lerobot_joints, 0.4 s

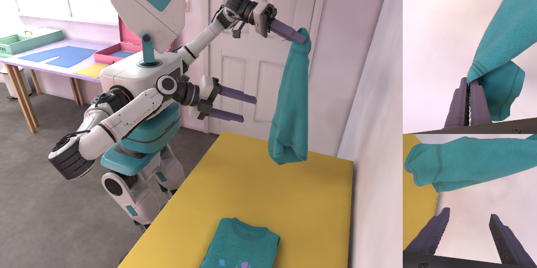R joints 100 67 -71 133 -110 52 -30, 494 -120 392, 77 54 -36, 44 -3 90, 70. L joints 136 30 -94 93 -108 66 -74, 602 72 564, 92 -18 -34, -9 74 -66, 4. Torso joints 312. Base. Camera 707 -893 811, -36 76 -54, 91 42 -1
{"right_j1.pos": 99.8, "right_j2.pos": 67.3, "right_j3.pos": -70.5, "right_j4.pos": 133.4, "right_j5.pos": -110.4, "right_j6.pos": 51.7, "right_j7.pos": -29.6, "right_grip.pos": 55, "left_j1.pos": 136.1, "left_j2.pos": 29.9, "left_j3.pos": -93.8, "left_j4.pos": 93.4, "left_j5.pos": -107.6, "left_j6.pos": 66.4, "left_j7.pos": -73.5, "left_grip.pos": 3, "t1.pos": 312.1, "forward.pos": 0.0, "left.pos": 0.0, "turn_left.pos": 0.0}

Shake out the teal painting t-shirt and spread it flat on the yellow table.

{"right_j1.pos": 95.5, "right_j2.pos": 69.5, "right_j3.pos": -69.9, "right_j4.pos": 134.9, "right_j5.pos": -112.1, "right_j6.pos": 48.1, "right_j7.pos": -16.8, "right_grip.pos": 55, "left_j1.pos": 138.1, "left_j2.pos": 28.3, "left_j3.pos": -95.1, "left_j4.pos": 90.9, "left_j5.pos": -105.3, "left_j6.pos": 66.8, "left_j7.pos": -82.8, "left_grip.pos": 5, "t1.pos": 311.6, "forward.pos": 0.1, "left.pos": 0.0, "turn_left.pos": 0.0}
